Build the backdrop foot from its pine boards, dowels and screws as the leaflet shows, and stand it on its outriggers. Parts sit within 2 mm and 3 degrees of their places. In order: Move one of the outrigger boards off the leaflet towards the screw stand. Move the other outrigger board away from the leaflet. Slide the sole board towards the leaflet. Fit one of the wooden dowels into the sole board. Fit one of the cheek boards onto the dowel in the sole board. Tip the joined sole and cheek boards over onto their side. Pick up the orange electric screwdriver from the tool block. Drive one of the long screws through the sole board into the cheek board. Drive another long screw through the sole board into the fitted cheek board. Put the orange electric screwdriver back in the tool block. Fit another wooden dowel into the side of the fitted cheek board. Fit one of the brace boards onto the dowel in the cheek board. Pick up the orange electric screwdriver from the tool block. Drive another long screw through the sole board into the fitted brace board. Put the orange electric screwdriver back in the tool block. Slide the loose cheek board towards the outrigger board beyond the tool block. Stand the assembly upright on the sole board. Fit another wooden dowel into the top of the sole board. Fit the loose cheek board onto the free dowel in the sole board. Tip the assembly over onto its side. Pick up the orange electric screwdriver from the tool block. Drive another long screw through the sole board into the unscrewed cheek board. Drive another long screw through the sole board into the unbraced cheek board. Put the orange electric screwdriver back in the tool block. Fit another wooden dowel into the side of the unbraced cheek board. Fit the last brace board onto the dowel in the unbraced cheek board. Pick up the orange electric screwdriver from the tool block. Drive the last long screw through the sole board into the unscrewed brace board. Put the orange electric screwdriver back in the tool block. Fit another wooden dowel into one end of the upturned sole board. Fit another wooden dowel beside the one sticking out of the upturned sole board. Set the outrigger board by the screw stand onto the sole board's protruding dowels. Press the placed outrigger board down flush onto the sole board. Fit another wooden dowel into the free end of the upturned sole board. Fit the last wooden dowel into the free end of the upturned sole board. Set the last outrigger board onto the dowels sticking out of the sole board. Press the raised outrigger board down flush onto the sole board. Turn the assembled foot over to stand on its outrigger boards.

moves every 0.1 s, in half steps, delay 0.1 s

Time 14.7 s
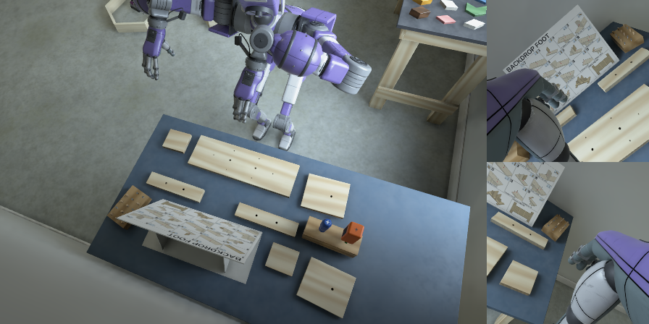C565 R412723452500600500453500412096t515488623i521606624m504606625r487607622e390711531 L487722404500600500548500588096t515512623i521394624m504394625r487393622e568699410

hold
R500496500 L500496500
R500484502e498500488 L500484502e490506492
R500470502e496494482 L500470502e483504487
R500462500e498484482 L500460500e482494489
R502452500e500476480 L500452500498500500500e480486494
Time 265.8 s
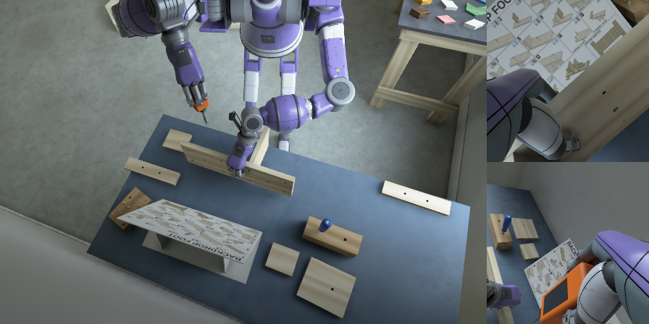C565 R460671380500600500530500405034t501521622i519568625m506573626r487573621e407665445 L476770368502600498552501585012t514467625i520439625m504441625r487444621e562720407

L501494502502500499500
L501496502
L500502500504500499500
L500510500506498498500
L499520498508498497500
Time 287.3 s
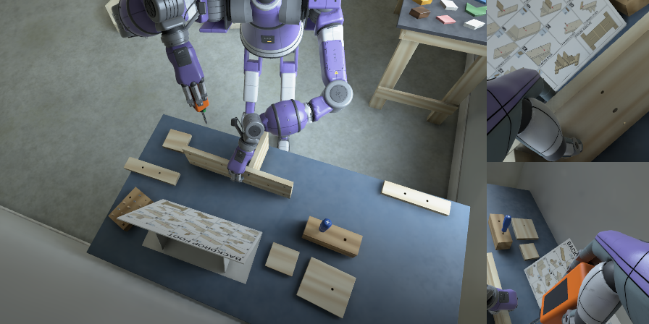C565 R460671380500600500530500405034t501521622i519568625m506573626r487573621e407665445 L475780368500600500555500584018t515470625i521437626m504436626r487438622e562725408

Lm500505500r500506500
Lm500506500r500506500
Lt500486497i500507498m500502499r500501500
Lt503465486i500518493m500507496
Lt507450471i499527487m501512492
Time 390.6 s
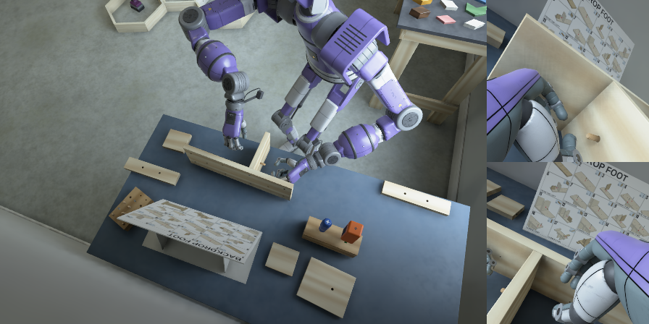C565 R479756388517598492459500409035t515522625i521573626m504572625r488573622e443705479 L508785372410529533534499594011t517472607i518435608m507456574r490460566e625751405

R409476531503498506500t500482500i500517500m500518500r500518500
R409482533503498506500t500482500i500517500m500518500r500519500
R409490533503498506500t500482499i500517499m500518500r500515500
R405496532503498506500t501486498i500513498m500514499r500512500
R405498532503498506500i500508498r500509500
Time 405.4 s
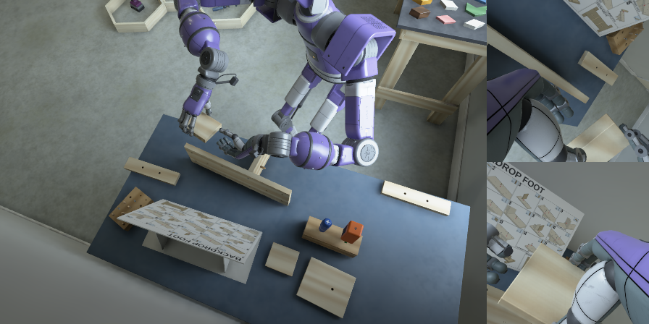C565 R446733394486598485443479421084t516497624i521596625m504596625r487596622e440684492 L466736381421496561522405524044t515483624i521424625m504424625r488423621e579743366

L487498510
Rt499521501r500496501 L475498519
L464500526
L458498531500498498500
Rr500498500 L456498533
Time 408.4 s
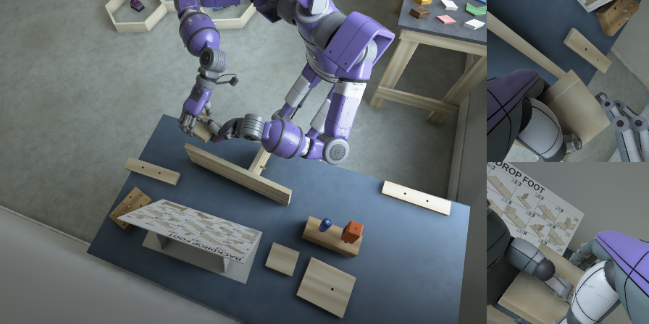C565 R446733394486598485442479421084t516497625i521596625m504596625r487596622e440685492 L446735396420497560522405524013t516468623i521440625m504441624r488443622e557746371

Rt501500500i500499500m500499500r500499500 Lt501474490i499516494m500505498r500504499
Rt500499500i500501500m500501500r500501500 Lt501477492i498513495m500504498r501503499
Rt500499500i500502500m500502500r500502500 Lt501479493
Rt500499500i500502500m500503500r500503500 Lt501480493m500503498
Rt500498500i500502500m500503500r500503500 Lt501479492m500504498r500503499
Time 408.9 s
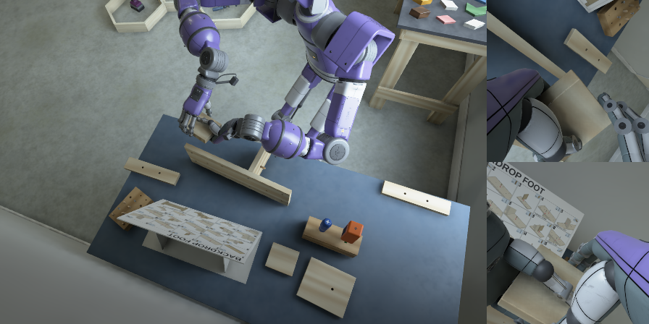C565 R446732394486598484443479421088t516495624i521598625m504598625r487598622e440684492 L446735396420497560521405524014t516469624i521440625m504441624r488443622e557746371

Rt500494499i500507499m500508500r500508500 Lt501474490i500517494m500506498
Rt499494499i500507499 Lt502468486i499521491m501508497r500504498
Lt503466484i499523490m501509496r501506498
Lt502465484i499524490m501511496
Rr500501500 Lt502466485m500510496r501504498
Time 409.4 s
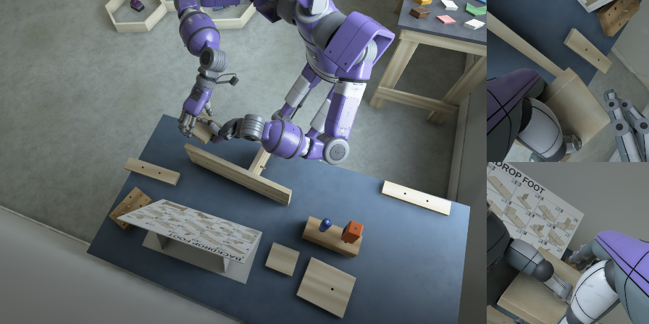C565 R446732394486598485443479421096t515488623i521606624m504606625r487606622e440684492 L446735396420497560522405524013t516468623i519439625m504441624r488444621e557746371

Lt501467486i499523491
Lt500470488i495516493m500508496
Lt500476491i493511495m500505497r500504498
R500496500 Lt500481494i493507497m500503498r500503499
R502486502 Lt500486496i496507498m500502499r500502499
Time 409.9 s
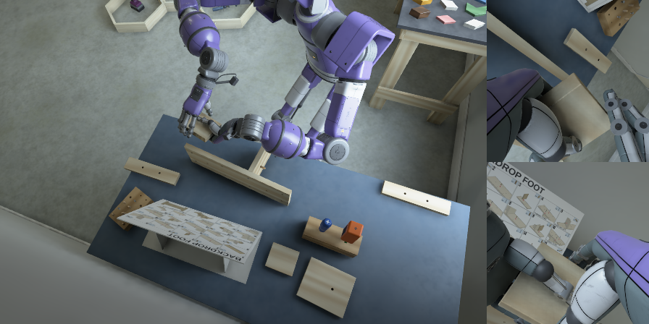C565 R446732394486598485443479421096t515488623i521606624m504606625r487607622e440684492 L446735396420497560522405524014t515469624i522440625m504441624r488442621e557746371

R503472504 Lt501485496i498510497m501503499
R507458507 Lt502481494i499513495m501505498
R507454507e503472506 Lt502478492i499516494m501507497r500502499
R505466507e505474507
R501480504 Lt502475491i499517494
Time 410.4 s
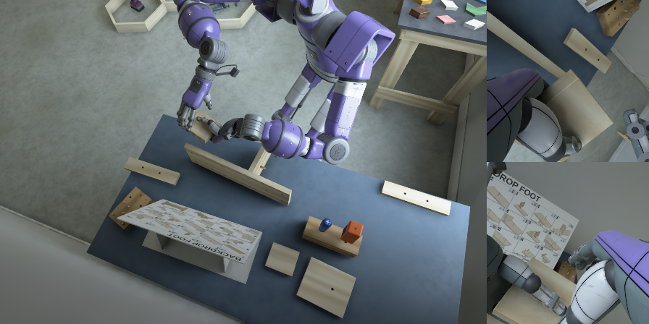C565 R448723395486598484443479421096t515488623i521606624m504606625r487607622e441680493 L446735396420497560522405524014t515469624i521439626m504441624r488443621e557745371

Lt502474490i499517493m500507497
Li499518493
L500500500t502475491i499517493
Lt503476491
Rt500510501i500495501m500494500r500494500 L508502499t502477492i500516494
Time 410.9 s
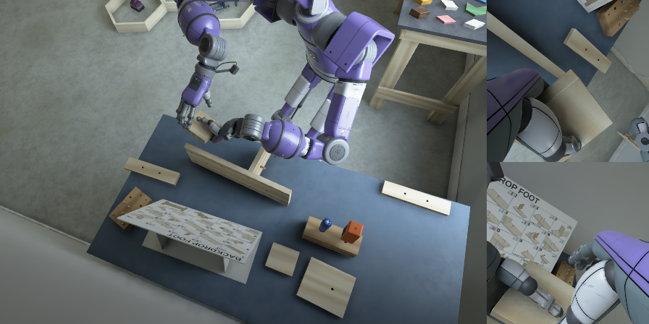C565 R448721396486598485443479421096t515488623i521606624m504606625r487607622e441678494 L446735396420497560522405524013t515469624i520440626m504441624r487443621e557746371

Rt500515501i500489501m500489500r500489500 L521504497500500498500t502478492i500515494
Rt500515501i500488501m500488500r500489500 L541508491500498498500t502479493
Rt500512500i500488500m500488500r500489500 L566514486i499514495m500506498
Rt500512500i500488500m500488500r500489500 L585518483502498498500t502480493r500501500e592496488
Rt500513500i500488500m500488500r500489500 L589516481
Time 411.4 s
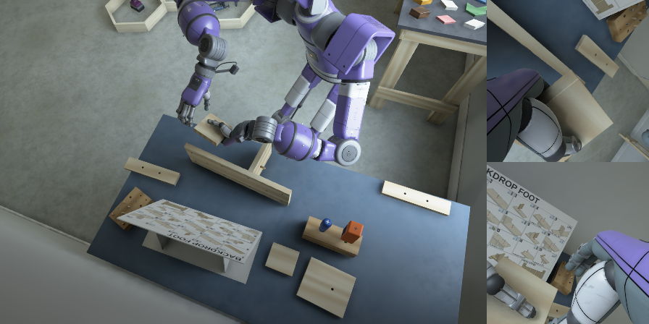C565 R448721396486598484443479421065t515508624i521588625m504589625r487590622e441678494 L460738393419498559520405523014t515469624i521439626m504441625r487442621e572746369

R506504497500500498500t500512500i500488500m500488500r500488500 L591518481502498498500m501506497
R515514494501498496500t500510500i500488500m500488500r500488500 L593520482
R530526490501496494500t500509500i500488500m500488500r500488500 L591520479502498498500
R546542486501494490500t500509500i500488500m500488500r500488500 L591520479t502479493r501503499
R557554481502494486500t500509500i500489500m500488500r500487500 L593520482502500498500i499515494m500507497
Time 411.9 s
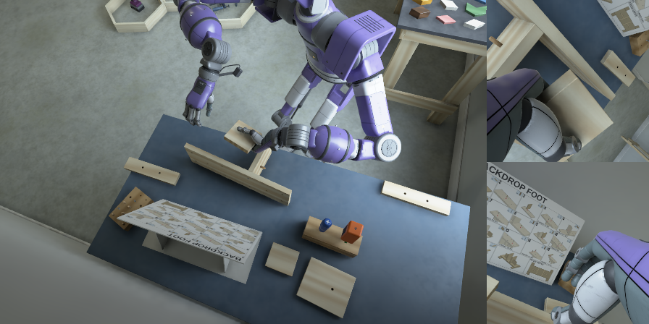C565 R454727393491598485444483419030t515524625i521569626m504570626r487572622e441681490 L486743387418498557518404522014t515469624i521439626m504441625r487442622e603738369

R561556480504494486500t500503500i500494500m500494500r500494500 L589518483502498496500t502478492i499516494
R563558478504492486500t500504500i500496500m500495500r500494500e507526459 L583522482e584468539
R565560478502492486500t500503499i500497499m500498499e509528459 L583530478502498498500e573504562
R565560478502494486500t501517495i500490497m500494498 L582540476504496497500e564514571
R565562478502492486500t500501500i500499500m500499500 L580548474505496495500e554516569
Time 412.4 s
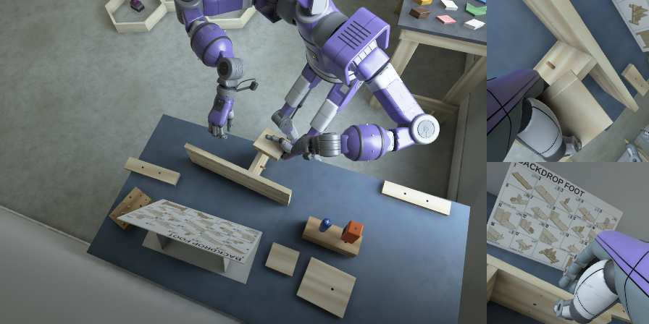C565 R472744387505599487447492415011t515534623i521559624m504561625r487562622e443689479 L509751381416499555515403520013t515469624i521439626m504441624r488443621e626731381

R564558476502492486500t501511496i500494498m500497499 L576554469503496494500
R561558478504494486500t499494502i500505501m500502501 L576558469505496495500
R553546481502494488500i500504501 L574556469504494497500
R538534489501496492500 L572556471504494497500
R521520495501498494500 L562556474505496495500
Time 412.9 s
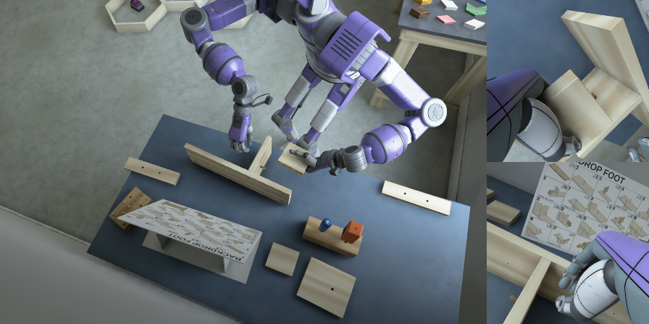C565 R487757382517598490452499412011t515534624i521561625m504561625r487562622e446698471 L528764373414500551510402518013t515469624i521439626m504441624r488443621e634734394

R506508497 L533552478503496494500
L494548483503496494500
R500500500t500499500 L455546488504496497500
L430542493502494496500
L422540496503494494500
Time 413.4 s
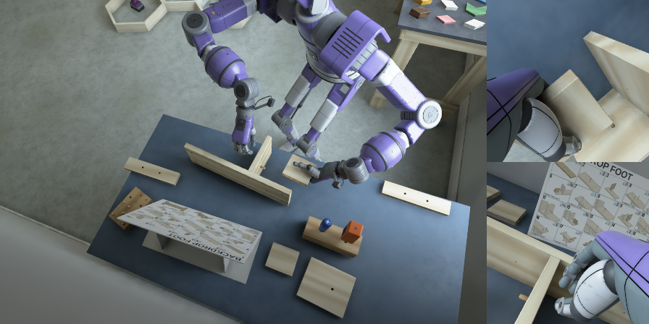C565 R489758382519598490452500412013t515533624i521561625m504561625r487562622e447701469 L528778368412501548506401514013t515469624i521439626m504441624r488443621e632738395

L432532497
L452522496501498496500
L472514498t503478492m501508496r500501500
L488506500500498498500
hold
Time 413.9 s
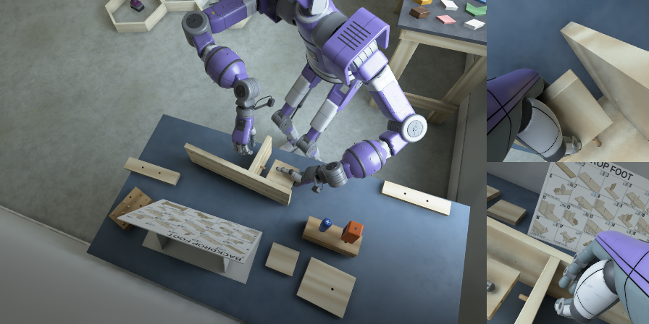C565 R489758382519598490452500412014t515532624i521561625m504561625r487562622e447701469 L514784368411504546503401513013t515469624i521439626m504441624r488443622e622743388

Lt502477492r500502499
hold
hold
R500508500 L498500498
R500520500 L496500498
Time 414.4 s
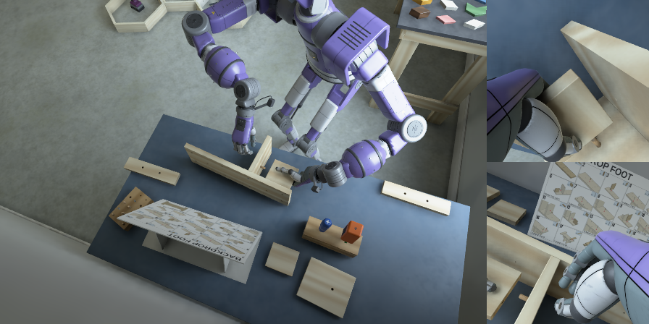C565 R489759382518598490452500412014t515532624i521561625m504561625r487562622e447701469 L514784368411504545502401513013t516469624i521439626m504441624r488443621e621744387

R500536500 L493500495
R502550500e504524497 L491500493
R502558500 L489500491
R502558498 L487500490
R504556499 L487500492
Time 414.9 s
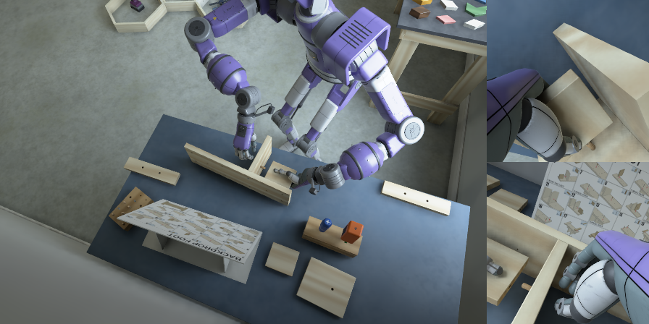C565 R489771382519598490452500412014t515532624i521561625m504561625r487562622e448707469 L512784366411504546503401513013t516469624i521439626m504441624r488443621e619744386

R504548499 L489500495
R506538497 L491500495
R507526495e509512493 L495500495
R506518497 L496500498
R504510499
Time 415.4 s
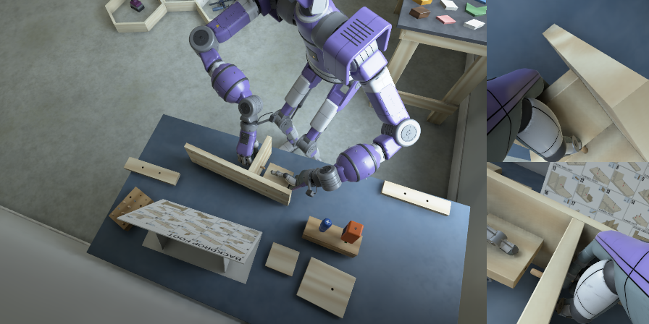C565 R491782381519598490452500412014t515532624i521561625m504561625r487562622e451715467 L509785364411504546503401513013t515469624i521439626m504441624r488443621e616745385

L498500500
hold
hold
E502501
E516503
E543508
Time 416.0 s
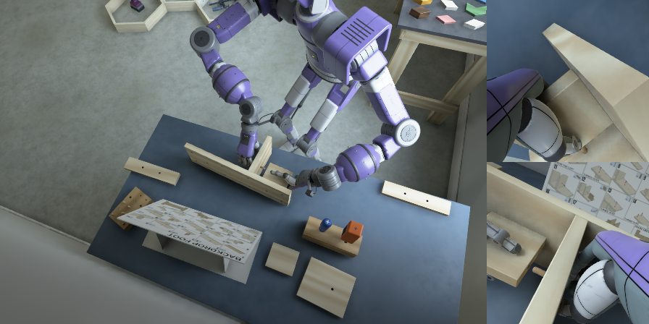C565 R491782381519598490452500412014t515532624i521561625m504561625r487562622e451715467 L509785364411504546503401513013t515469624i521439626m504441624r488443621e616745385

E576514
Lr500501500 E608520
E630524
E642526
E640526
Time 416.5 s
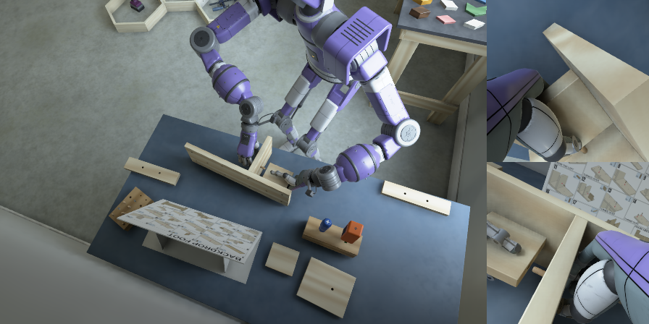C565 R491782381519598490452500412014t515532624i521561625m504561625r487562622e451715467 L509785364411504546502401513013t515469624i521439626m504441624r488443622e616745385

E626524
L499500498 E600519
E566512
hold
hold
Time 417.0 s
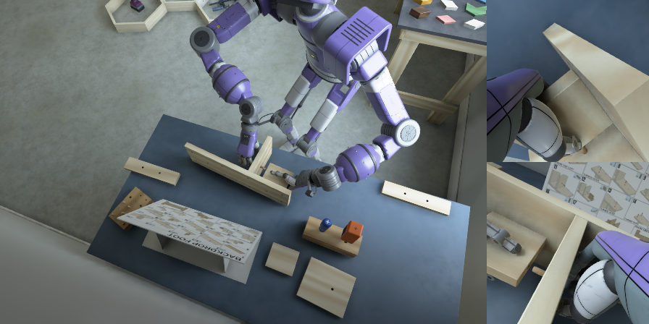C565 R491782381519598490452500412014t515532624i521561625m504561625r487562622e451715467 L509785364411504546502401513013t515469624i521439626m504441624r488443622e616746385

hold
hold
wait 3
L498500501501500502500
L496500501501502502500
R501500497 L492500503
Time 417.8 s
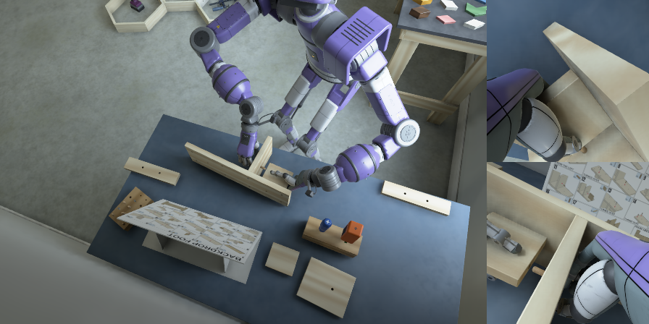C565 R491782381519598490452500412014t515532624i521561625m504561625r487562622e451715467 L509785364411503546503401513013t515469624i521439626m504441624r488443622e616746385

L489498506499502503500
R502500499 L487498506
L489500506
R504500499 L491500505
L491500505
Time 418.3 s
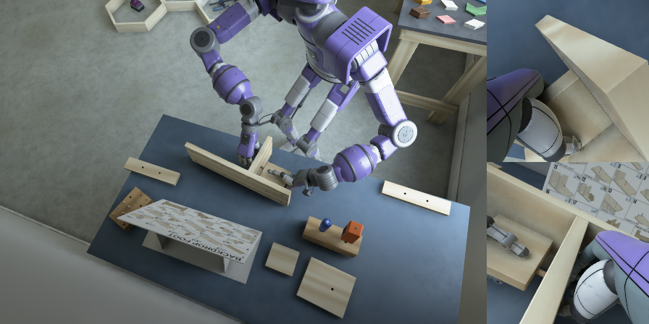C565 R491782380518598490452500412014t515532624i521561625m504561625r487562622e452716467 L506785366412502547505401513013t515469624i521439626m504441624r488443622e614747385

hold
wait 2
L493500505
L491498505
R504500499 L488498508
R506500498i501501500 L484498510
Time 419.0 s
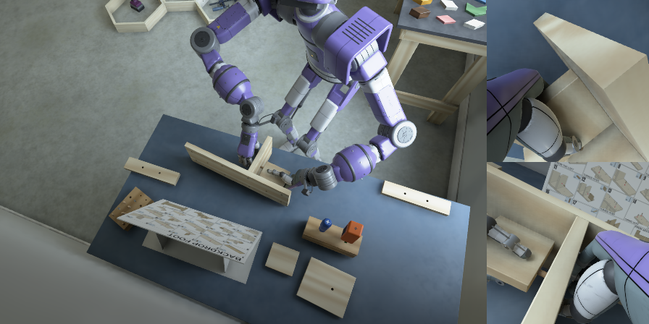C565 R491782380518598490452500412014t515532624i520561625m504561625r487562622e452716467 L506785366412502547505401513013t515469624i521440626m504441624r488443622e614747385

R508500497i501501501 L482498510
R509500497i502501501 L481498513
R511500496 L479498514t503476491i499516494r500502499
R513500495i502502501 L479498514t503475491i499517494
R515500495 Lt502474490m500508496
